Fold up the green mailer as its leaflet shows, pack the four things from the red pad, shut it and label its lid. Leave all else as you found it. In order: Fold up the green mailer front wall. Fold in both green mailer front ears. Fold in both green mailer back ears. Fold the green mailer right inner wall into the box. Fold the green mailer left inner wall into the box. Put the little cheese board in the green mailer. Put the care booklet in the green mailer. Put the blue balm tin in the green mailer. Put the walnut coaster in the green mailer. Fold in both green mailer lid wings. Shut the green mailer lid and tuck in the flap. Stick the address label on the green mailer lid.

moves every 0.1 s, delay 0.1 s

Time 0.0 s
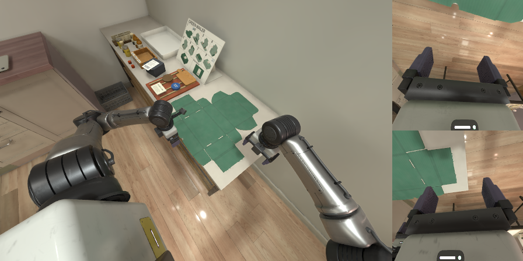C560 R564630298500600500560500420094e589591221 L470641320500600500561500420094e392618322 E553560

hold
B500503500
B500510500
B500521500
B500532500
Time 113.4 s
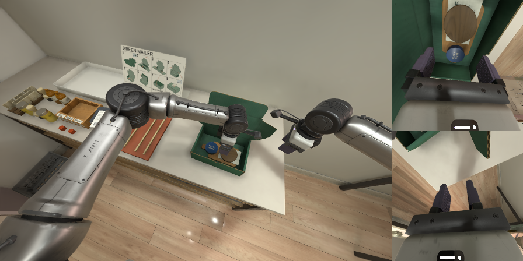C558 R585612304496600502554500584036e630563233 L529629318503600499464501407075e450570314 E518558

R492484503502490504500 L457473517498500497460e451484503
R491484504502490504500 L457473517499500497466
R491485508502491504500 L458473517499500498500
R492486510502492504500e496493506 L458473517498500498500
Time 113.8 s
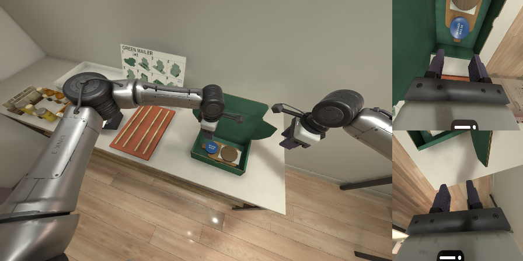C558 R582605305490599504543501590036e630561234 L513618324508600498464501407044e429563314 E518558

R494490514502494504500 L458473518498500497500
R495493517502495504500 L460474519499500497500
R496497518501497504500 L469476525498500497500
R498499518500499503500 L482478532498500497500
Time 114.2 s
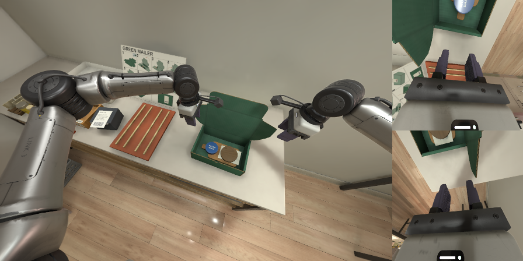C558 R580602312484599505536501593036e627561239 L496607333512599495464500407037e413560311 E518558

R499500519500500502500 L500485536497500497500
R499500519501500502500 L514492536497500497500e522499505
R499500517501500502500 L518497532498500497500e527500506
R500501513500500502500 L516498526499500498500e526499505
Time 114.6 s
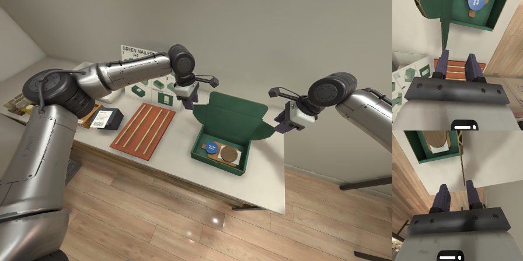C558 R579602320481598505536502593036e623562244 L499603348517598491464498407037e419560312 E518558

R499501507 L510500515
L504500505500500499500
hold
R500500500 L500500500
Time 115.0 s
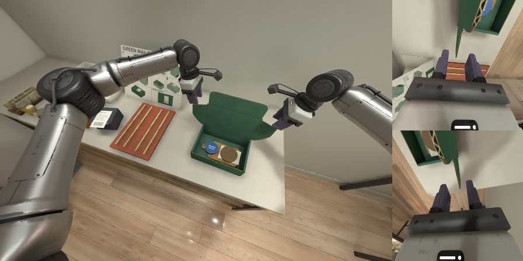C558 R579602322480598505536503593036e622562245 L501602352518598490464498407037e423560313 E518558

R500501501 L501501500
R499509501 L502509499
R497518500 L503517497
R495523500 L504523496
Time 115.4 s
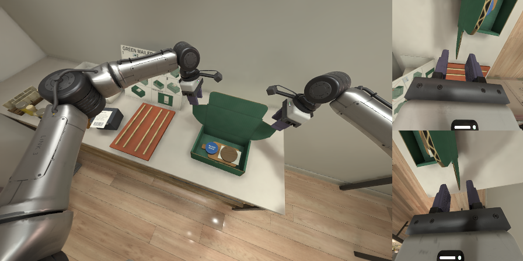C558 R578606322480598505536503593036e622564246 L502606351519598491464498407037e424562313 E518558

R495524501 L505524497
R496521501e498507503 L504521498
R497516501 L503516499
R498508501 L502509499
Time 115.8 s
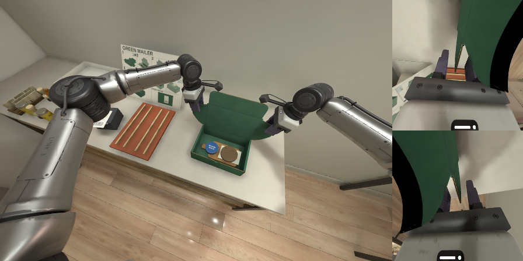C558 R576614323480598505536503593036e621567247 L504614350518598490464498407037e425566314 E518558

R500502500
hold
R500500500500500500464 L499500500500500500464
hold
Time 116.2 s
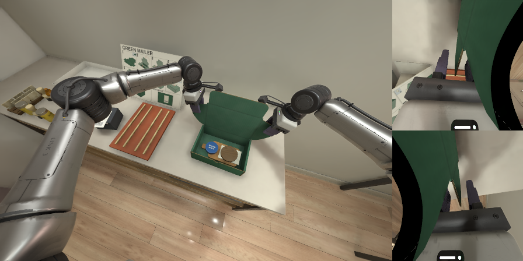C558 R576615323480598505536503593036e621567247 L504615350519598491464498407037e425567314 E518558

hold
hold
hold
hold
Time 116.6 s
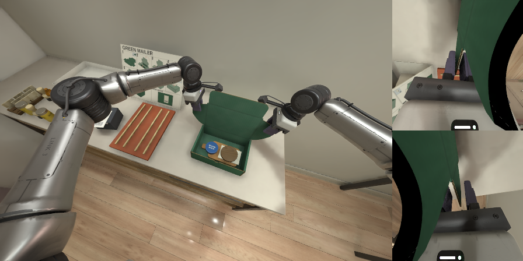C558 R576615323480598505536503593020e621567247 L504615350519598491464498407004e425567314 E518558

hold
hold
hold
hold
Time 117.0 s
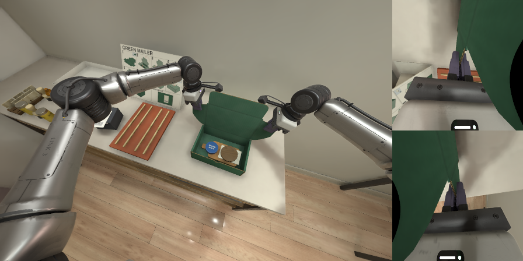C558 R576615323480598505536502593002e621567247 L504615350519598490464498407002e425567314 E518558

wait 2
R498500496501510500500 L500500497501490500500
R496500493501520499500 L499500493502480500500
R494500490501526499500 L498501488502473499500
R492500490502530500500 L498501487502470499500
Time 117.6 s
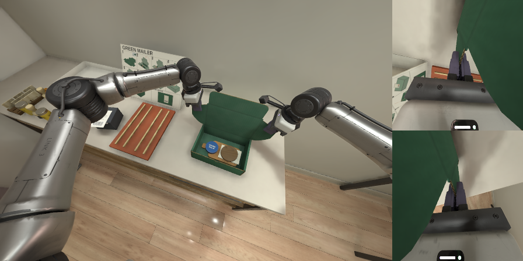C558 R575615319484598513562499578002e623567244 L503615347521598499494500400002e420566313 E518558

R490501490502532500500e505494493 L500501486502468498500e487493497
R489501490503533500500e503493496 L501501486503467498500e490491497
R488501490504532500500e502495497 L502502485503468497500e493494498
R487502491505532500500e500497500 L503502485504468496500e497497499
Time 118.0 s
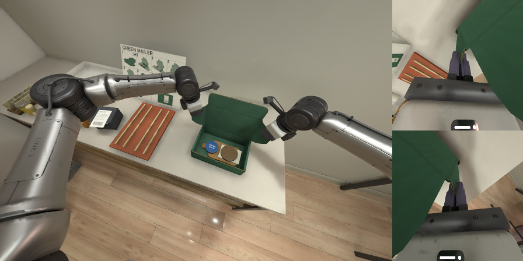C558 R571615316492597524589496545002e625565241 L503615341521597512536504407002e416563312 E518558

R487503491506532501500e498497502 L504503485505468495500e497496499
R486503492507531501500e497499504 L505504485505469494500
R486504492508531501500 L505504485506470493500
R486505492510530502500 L505505484507470492500
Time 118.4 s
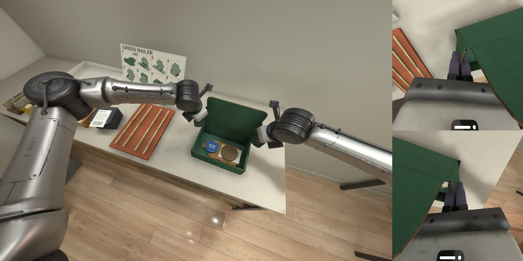C558 R565616312506593535600495499002e624564243 L505616335519594530575505434002e416562312 E518558

R486508491513528502500 L505508484509471489500
R486510490516526501500 L504511484512474487500
R488514488519518499500 L500514484516483488500
R491517487521509495500 L497517484520491489500
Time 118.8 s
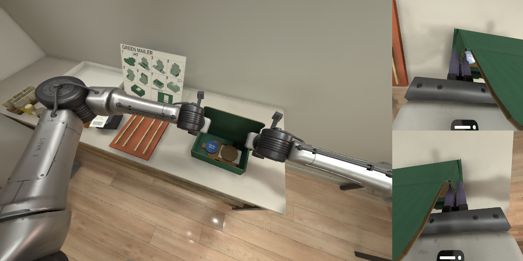C558 R559621307522580556592501461002e622570246 L506621327521580556594499467002e417568312 E518558

R493519486522503493500 L495519485521496490500
R494520486521501492500e494524504 L495520486522499491500e501527499
R495521488521500492500e492525506 L495521489522500492500e504528497
R496522490520500492500e490528506 L496522491521500492500e504530497
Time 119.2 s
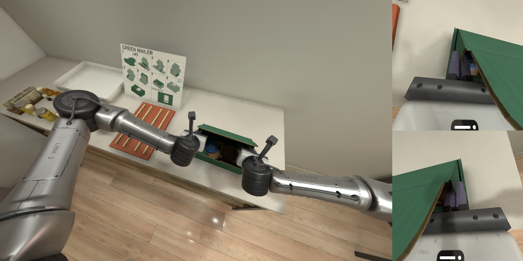C558 R557630301531553578592503461002e619580248 L504630322529554579594497467002e417580312 E518558

R496520492519500493500e490527505 L497520493519500492500e505529497
R497517493515500494524e491522504 L498516494516500494500
R498510496508500497500 L499509497509499497500
L500503499
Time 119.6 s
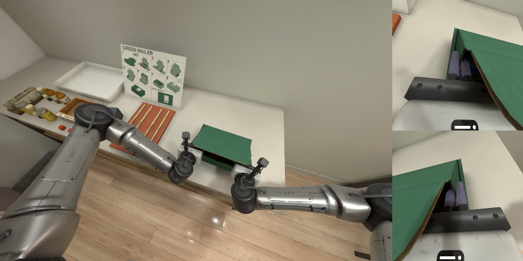C558 R556636299535536587592504461002e616590249 L503636319533536588594496467002e419590311 E518558

hold
L500500501500500500500
R500500500500500500500
L500500500
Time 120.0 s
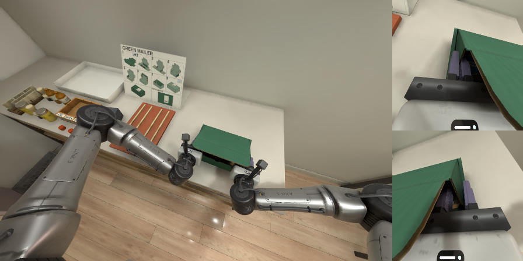C558 R556636299535536587592504461026e616590249 L503636319532536588594496467002e419590310 E518558

hold
R500499499
R497496492
R494493483
R496490475e502501498
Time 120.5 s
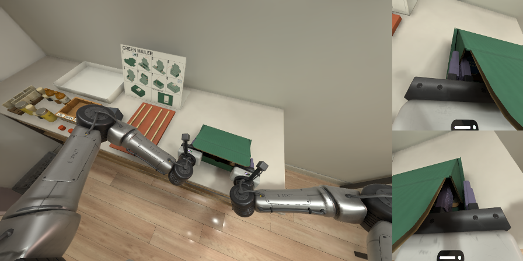C558 R554634294535536587592504462026e616591249 L503636319532536587594496467002e419590310 E518558

R502490471e506499494
R517493473e518493483
R531495479498498499474e529484469
R536495494488491496500e537464460 L501500500
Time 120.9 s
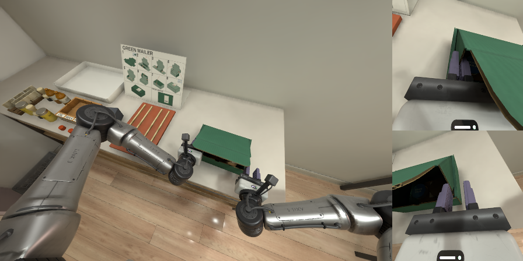C558 R561631284534537587593503463026e623587242 L503636319532536588594496467002e419590310 E518558

R533493507476483493500e534447457
R524491518469478492500e524437466 Le500500500
R517491523465475492500e509436480
R512490524466476492500
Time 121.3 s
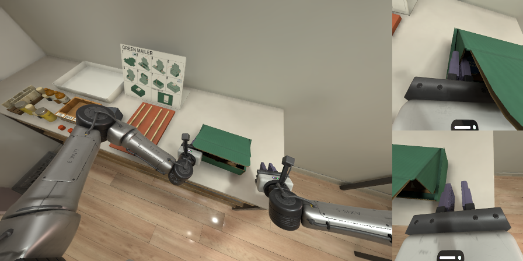C558 R573627292514572568598480501005e633563228 L503636319532536587594496467002e419590311 E518558

R511489522469477493500
R510491521470478493500
R510491521470478492500
R508491523472478493500e476478526
